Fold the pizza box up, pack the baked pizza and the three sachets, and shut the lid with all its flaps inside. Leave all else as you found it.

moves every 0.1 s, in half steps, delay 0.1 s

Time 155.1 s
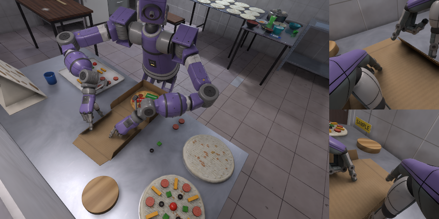C547 R433680385523595480486483403065t522493625i515602625m506543574r490541566e380628478 L464688380473593526569500572071t515513622i515396624m506457574r490460566e567635402

R482500533503524505500t496498500
R487500528501522506500t496497499
R494500512t497497499
Rt498497499
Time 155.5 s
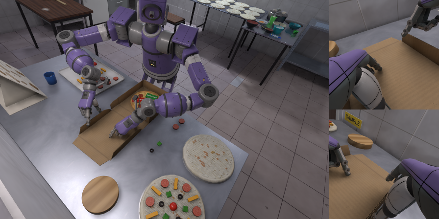C547 R430679391518596478475482405067t517490624i515602625m506543574r490541566e378629482 L464688380473593526569500572071t515513622i515396624m506457574r490460566e567635402

hold
hold
Lt495494501
R503502505503504501500
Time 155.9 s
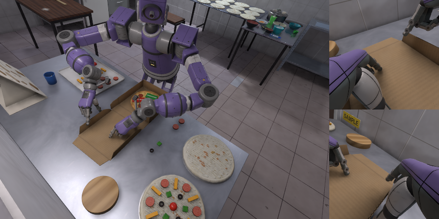C547 R430679392517596477474482405070t515488623i515602625m506543574r490541566e378629483 L464688380473593526569500572071t515513622i515396624m506457574r490460566e567635402

R512498543504516503500
R524494577505528506500e497504508 Lt495494501
R531496583506532508500e505508491
R537498564506528508500e514516469
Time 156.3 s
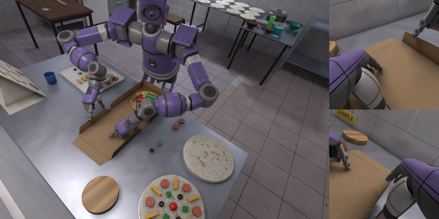C547 R432678401513597478464484408070t515487623i515602625m506543574r490541566e378630484 L464688380473593526569500573071t515513622i515396624m506457574r490460566e567635402

R542500529505518506500
R545500496504510505500
R547500482
R549502486503500501500
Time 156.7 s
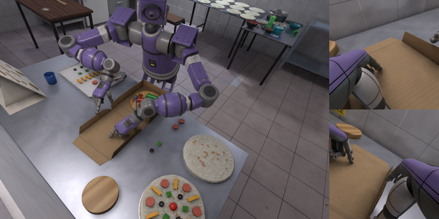C547 R440677409505598479452484414070t515488623i515602625m506543574r490541566e382633475 L464688380473593526569500573071t515513622i515396624m506457574r490460566e567635402

R552504497510496502500
R554508507519492507500t502500500e537500443
R549508519524490508500e537494447
R540510528527488509500t502499500e533496458
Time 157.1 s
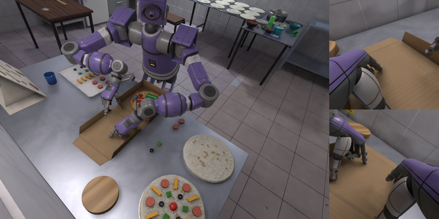C547 R451678408503599486454489412069t514489623i515602625m506543574r490541566e390635463 L464688380473593526569500573071t515513622i515396624m506457574r490460566e567635402

R528510535525488510500e524496471
R515510541522488509500t502498500
R499506540513492505500t501497499
R488504535505498502500
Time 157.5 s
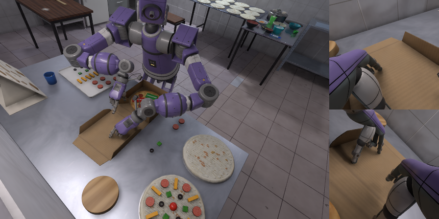C547 R457680418495600505464503407068t517489624i515602625m506543574r490541566e395635457 L464688380473592526569500573071t515513622i515396624m506457574r490460566e567635402

R488502521t499497499
R496502502
R506502480t497498499
R511500464497500499500
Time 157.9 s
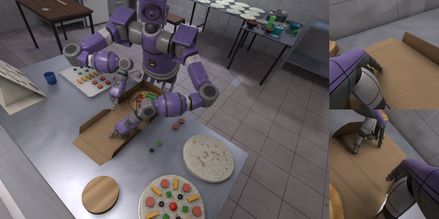C547 R456680422495600506463503407070t518488623i515602625m506543574r490541566e393635459 L464688380473593526569500573071t515513622i515396624m506457574r490460566e567635402

R504496454489506496500t497499499
R490492452482510491500
R475482457477512489500t499500500
R467470467475512490500t500501501e471486527
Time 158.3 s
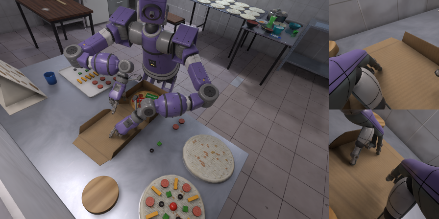C547 R456679412499600497459497409071t514486622i515602625m506543574r490541566e393635459 L464688380473592526569500573071t515513622i515396624m506457574r490460566e567635402

R473450480481508493500e475472517 Lt496494500
R481440487489504496500t501501501
R489458492495502498500 Lt496494501
Lt497494501
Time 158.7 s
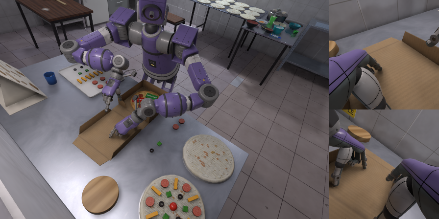C547 R451668408503599485454488412071t515487623i515602625m506543574r490541566e389630462 L464688380473593526569500572071t515513622i515396624m506457574r490460566e567635402

hold
hold
hold
Lt497494501
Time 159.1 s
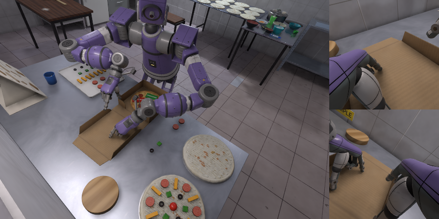C547 R451667408503599484454488412070t515488623i515602625m506543574r490541566e389630462 L464688380473593526569500572071t515513622i515396624m506457574r490460566e567635402

hold
hold
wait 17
R485504469505500496500t500506502i500498501 L506528504
R471506443509502491500t500512502i500493501
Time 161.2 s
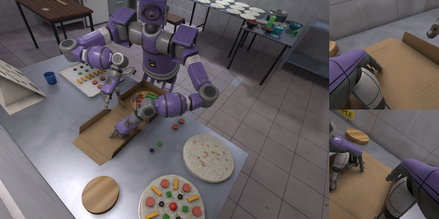C547 R451667407504599485454488412070t515488623i515602625m506543574r490541566e389630462 L464688380473593526569500572071t516513622i515396624m506457574r490460566e567635402

R465506435511502490500t500515500i500488500 L506532504
R465504435508502489500t500511499i500489497e496488502 L507536505
R464504433508502489500t500508494i500490491
R464506433511502490500t500509489i500489484
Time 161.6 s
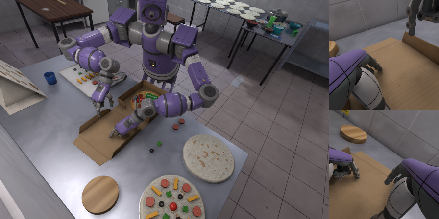C547 R443668392512599493452500412045t515505623i515586622m506543574r490541566e388628462 L465688380473593526569500572070t516512622i515396624m506457574r490460566e567635402

R465506435509502491500t501511484i501491485
R465506432508502489500t500505491i500497493
R465506432509504491500t500504493i500499497
R471510434510502493500t499502499i500498500m500500499e522490472
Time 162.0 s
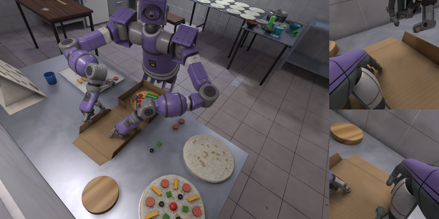C547 R436669380518598500451509413031t516514610i516578609m506543574r490541566e390628460 L464688380473593526569500572070t516512622i515396624m506457574r490460566e567635402

R476516432512500497500t500501498i500499499m499500500
R482522431512500501500t500503499i500498499m500500499
R490528432513498505500t501500499i500501500m500500501
R493532430515498508500i500501500
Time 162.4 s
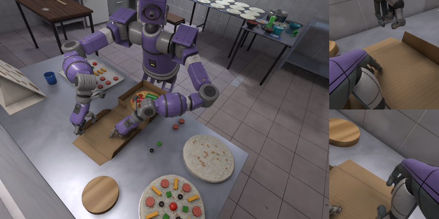C547 R432673365519598511451519415028t516517607i516576607m506543574r490541566e401626449 L465688380473593526569500572070t516512622i515396624m506457574r490460566e567635402

R495534429515498508500
R496538436512498507500
R496548451510498506500
R498554468507498505500
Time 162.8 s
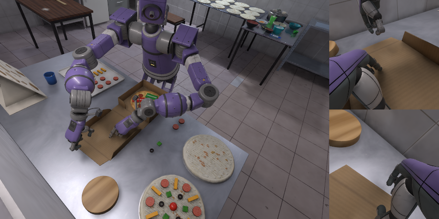C547 R431681353515597521452526416029t516516607i516577608m506543575r490541566e420626437 L465688380473593526569500572070t516512622i515396624m506457574r490460566e567635402

R498538481
R498516492
hold
hold
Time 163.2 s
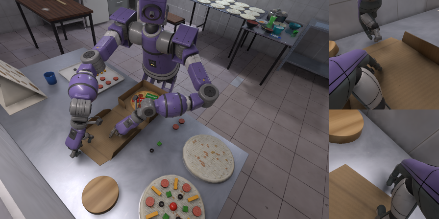C547 R431686351513597522452526416029t516516607i516577608m506543575r490541566e426627435 L465688380473593526569500572070t516512622i515396624m506457574r490460566e567635402

hold
hold
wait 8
R498516496 L504536505
R498528496
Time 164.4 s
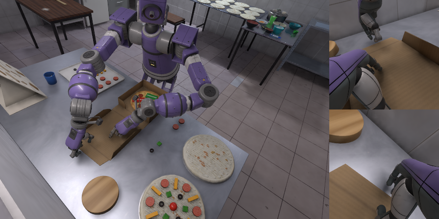C547 R431686351513597522452526416029t516516607i516577608m506543575r490541566e426627435 L465688380473593526569500572070t516512622i515396624m506457574r490460566e567635402

R501528497
R499520498
R501514502
R502510504
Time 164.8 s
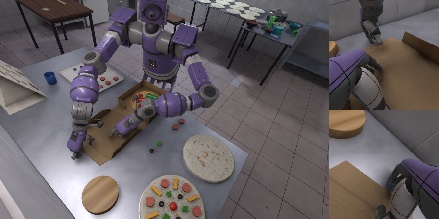C547 R431690351513597522452526416029t516516607i516577608m506543575r490541566e427629435 L464688380473593526569500572071t516513622i515396624m506457574r490460566e567635402

R505508506 L504536503
R508506512 L503536501
R509506514 L502536499
R508506512 L501536497i497512502
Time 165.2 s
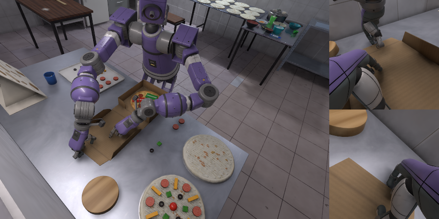C547 R432691353513597522451525416029t516516607i516577607m506543575r490541566e423630436 L464688380472593526569500572071t516513622i515397624m506457574r490460566e567635402

R507506510e483498506 L500538496
R506504508502500499500i500495500e487496504 L501538497
R503502505500502500500i501492500 L502538499
R502500504i501489500 L502538499
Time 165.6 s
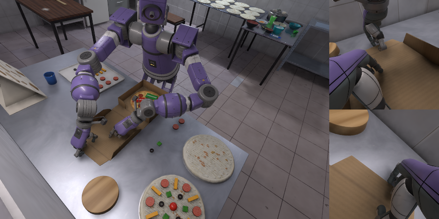C547 R433690354513597521451524416033t516516607i515585608m506543575r490541566e420630438 L463688379471592525569502573067t516512622i516402626m506457574r490460566e567635402

R502498504499500503500i501488499
R504496503495500504500i501486498
R504496505495500503500i501484497
R505496506495500503500i501483496
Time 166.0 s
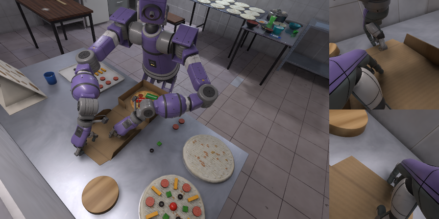C547 R433689355510598517450520416033t516516607i515585609m506543575r490541566e417630439 L463688378471592525569502573065t516511622i516405626m506457574r490460566e566635402

R505496506495500504500i502482496
R504496509495500504500i502481495
R506496508493500503500i503481494 L507540505
R506498508493500503500i503480494
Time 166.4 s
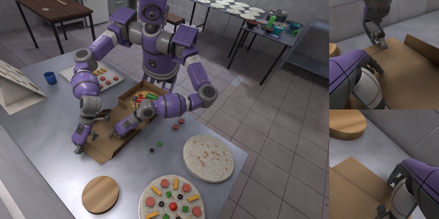C547 R434687355507599512450514415032t516516607i515583609m506543575r490541566e413630441 L463688378471592525569502572064t516511622i516405626m506457574r490460566e566635402

R504504503i503481494 L508540507i496503500
R498510496i503482494 L509540509
R501512497504500498500i502484495 L509540509
Lt496497500
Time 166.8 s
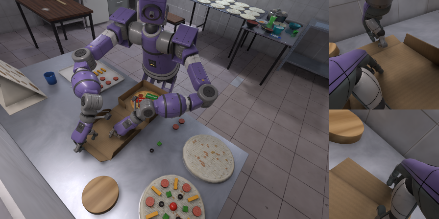C547 R433686354506599509449510414027t516516607i517574605m506543575r490541566e413630441 L463688379472592526569501572063t516509623i515403626m506457574r490460566e566635402

R506508504
Ri501490498
R506510504i501491499 Li497506501
Ri501493500
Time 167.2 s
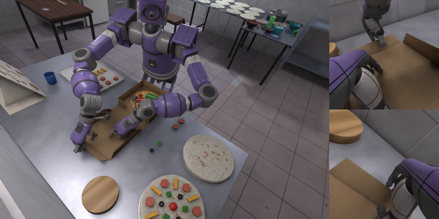C547 R432686354506599509449511415027t516516607i517572605m506543575r490541566e413629441 L463688379472592526569501572063t515508623i515403626m506457574r490460566e566635402

Ri500493500
R503510501499500489500i500494500 L508540507
R497506495492502473500 L511540510
R493508490489502472500i500494500 Li498506501
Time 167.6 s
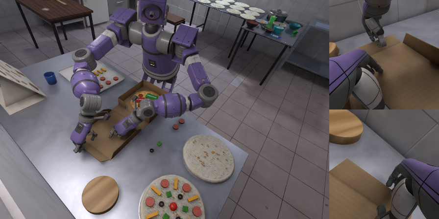C547 R432686354512599507449512415027t516516607i516574607m506543575r490541566e411631443 L463688379472592526569500572063t515508623i515402626m506457574r490460566e566635402

R491514486493502486500i500497500
R490524485i499507501 Lt498500500i498507501
R497530488499500498500i499508501
R502526499
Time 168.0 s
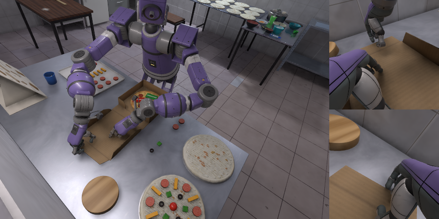C547 R431689351522598503450514415027t516516607i517573607m506543575r490541566e411634443 L464688379473593526569500572062t515506623i515401625m506457574r490460566e566635402

R507516510i500503500
R509508514
R509504514i500501500e487496506
R509496514
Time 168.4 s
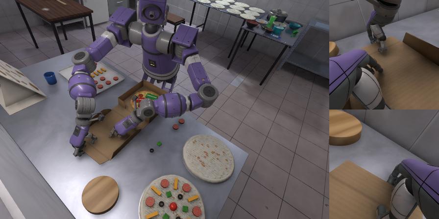C547 R433692353522598502450513415029t516516607i516578608m506543575r490541566e410635445 L464688379473593526569500572062t516506623i515401625m506457574r490460566e566635402

R511484515m500500499
R515476517i500496499
R517476523i500494498
R520482528i501492498
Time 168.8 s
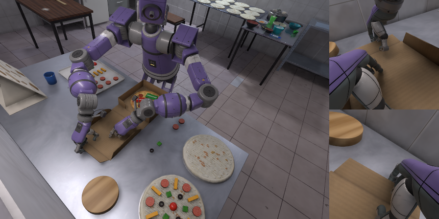C547 R435687357522598502450513415032t516516607i515583609m506544575r490541566e406633446 L464688379473592526569500572062t516507623i516401625m506457574r490460566e567635402

R524490531i501491498
R524500533i501489498
R525510534i501488498 Li497508501
R519516526i502489498
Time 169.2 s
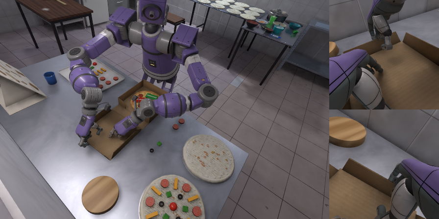C547 R438684362521598501449512415031t516516607i515582608m506543573r490541566e403633448 L464688379473593526569500572062t516507623i516401625m506457574r490460566e566635402

R511514513i501492498
R500506496
R490500483
R485498474
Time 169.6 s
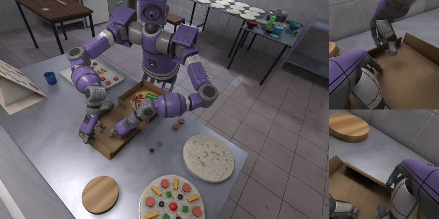C547 R440685364522598502450513415027t516516607i517574606m506544574r490541566e403634449 L464688379473593526569500572062t516507623i515401625m506457574r490460566e566635402

R484502472i500499501
R485508474i499503502m500500501 L509534509
R488514479i499505502 L509522509
R488506479i499505501e510490489 L508502507t498501500
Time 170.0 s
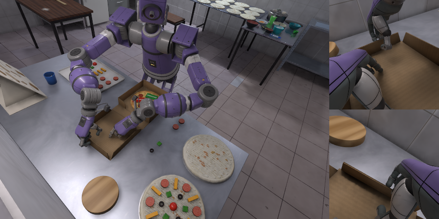C547 R437685360522598502450513415026t516516607i517572607m506543572r490541566e405633448 L464688379473593527569499572062t515506623i515400625m506457574r490460566e566635402

R483486473m500500503 L507478505
R484460476m500500503 L504448503t501503501
R496438491500500500500m500500501 L500420500t501504500i501495499
R507436510 L500408500t501504500i502488498
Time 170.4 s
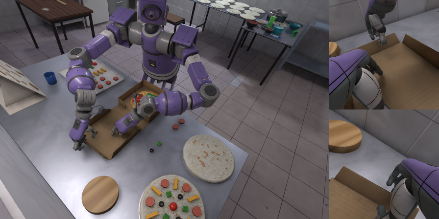C547 R434679354522598503450514415029t516516607i516577608m506543575r490541566e406628445 L465681380475593528569497573061t514509624i513408626m506457574r490460566e568630401

R513446523m500500499 L500406500i502488498e502452490
R513466523 L501428502t501502500
L500466500i501498499
R503498501
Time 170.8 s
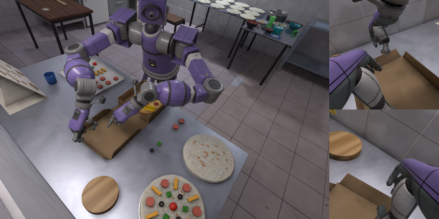C547 R436669358522598502450513415029t516516607i516577608m506543575r490541566e404625446 L465663381475593528569497573070t515512623i515396624m506457574r490460566e568623400

hold
L500502500i500496499
hold
hold
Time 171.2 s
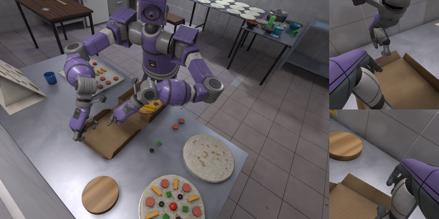C547 R436669358522598503450514415029t516516607i516577608m506543574r490541566e404625446 L465663380475593528569497573070t515512623i515397625m506457574r490460566e568623400

R501502502 L501502502
R502502504
L501502502
hold
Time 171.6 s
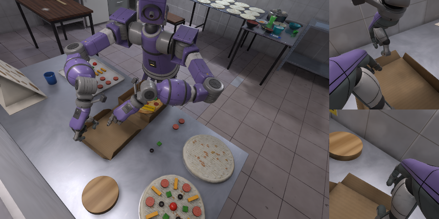C547 R436669359522598503450514415029t516516607i516577608m506543574r490541566e404625446 L465663381475593528569497573071t515512623i515395624m506457574r490460566e568623400

hold
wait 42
R500498500 L500498500
R500488500e507510501 L500488500e497516504
R499468498e521520501 L500470500498500501500e492526511
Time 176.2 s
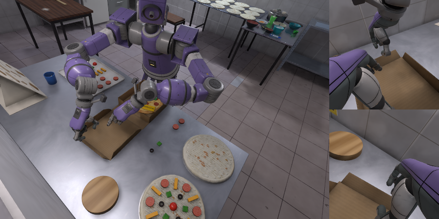C547 R436669359522598503450514415029t516516607i516577608m506543574r490541566e404626446 L465663381475593528569496573071t515512623i515395624m506457574r490460566e568625400

R499454498498500501500e532518502 L500456500e487522515
R500450500e539510503 L500452500e482514518
R500462500e542504504 L500460500e481508520
R500478500e543504506 L500476500e482510522
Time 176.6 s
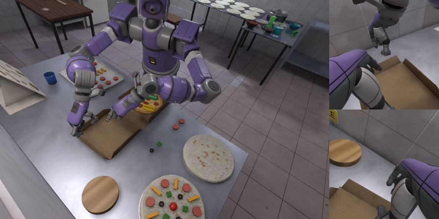C547 R436659358522598502450513414029t516516607i516577608m506543574r490541566e409628447 L465654381475593527569497573071t515512623i515395624m506457574r490460566e565628403

R501496502502500499500e539518503 L498494501502500499500e483522519
R501510502e525522501 Le487524511
L500506500
L500496500
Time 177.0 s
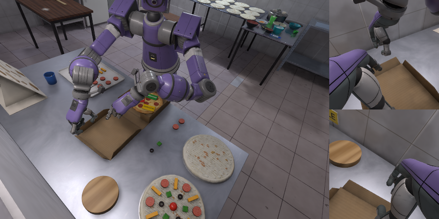C547 R436658359523597503450515415029t516516607i516577608m506543574r490541566e417631447 L465652381475593528569496573071t515512623i515395624m506457574r490460566e562631406

hold
hold
hold
hold
B495504500
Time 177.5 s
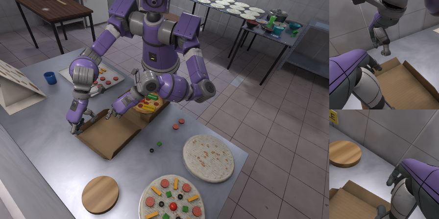C547 R436658359522597503450514415029t516516607i516577608m506543574r490541566e417631447 L465652381475593528569496573071t515512623i515395624m506457574r490460566e562631406

B487510500
B477516500
B468523500
B461528501
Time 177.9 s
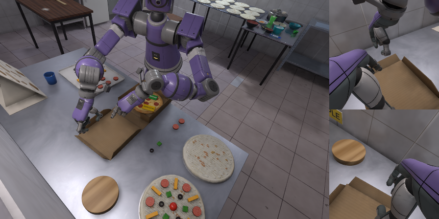C547 R445658364522597503450514415029t516516607i516577608m506543574r490541566e426631453 L474652386475593528569496573071t515512623i515395624m506457574r490460566e571631412

B457531501
B454533501
B453534500
B453534500
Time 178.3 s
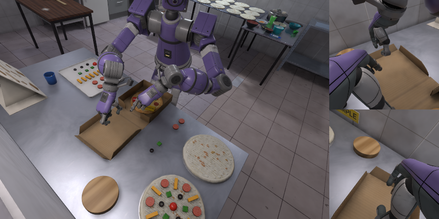C547 R463658375522597503450514415029t516516607i516577608m506543574r490541566e441631462 L492652398475593528568496573071t515512623i515395624m506457574r490460566e586631422

B456531500
B462527501
B469522501
B478517500
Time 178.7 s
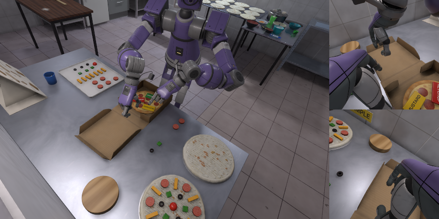C547 R484657389522598503450514414029t516516607i516577608m506543574r490541566e464631477 L513652411475593528568497573071t515512623i515395624m506457574r490460566e609631437

B487510500
hold
hold
hold
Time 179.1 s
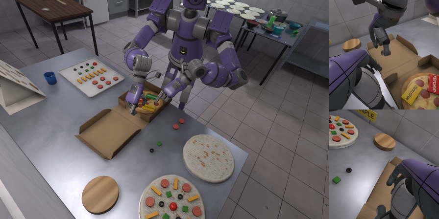C547 R488657391522598503450514414029t516516607i516577608m506543574r490541566e468631479 L516652413475593528568497573071t515512623i515395624m506457574r490460566e613631439

hold
hold
hold
hold
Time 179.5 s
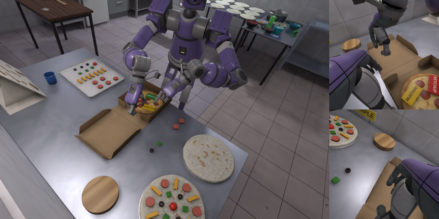C547 R487657390522597503450514414029t516516607i516577608m506543574r490541566e468631479 L516652413475593528568496573071t515512623i515395624m506457574r490460566e613631439

hold
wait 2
Rt500498504i499504506
Rt501491513i498513515
Rt499481516i499522515
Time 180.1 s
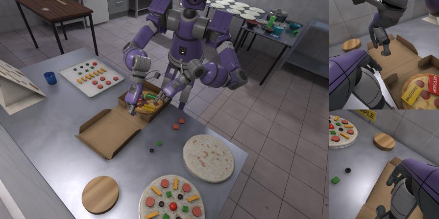C547 R487658390522597503450514414035t517513613i515583616m506543574r490541566e468631479 L516652413475593528568496573071t515512623i515395624m506457574r490460566e613631439

Rt500477511i501519509
Rt501482503
Rt500492500i501506499
Rt498496499i500503499
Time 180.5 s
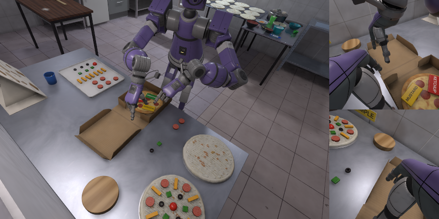C547 R487658390522597503450514414067t517491624i515603625m506543574r490541566e468631479 L516652413475593528568496573071t515512623i515395624m506457574r490460566e613631439

hold
hold
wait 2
R480504501497486508500t500510501i500496501 L504506509499498498500t500491501i500504501
R461508501492472515500t500515501i500490501 L507512519496496497500i500505501
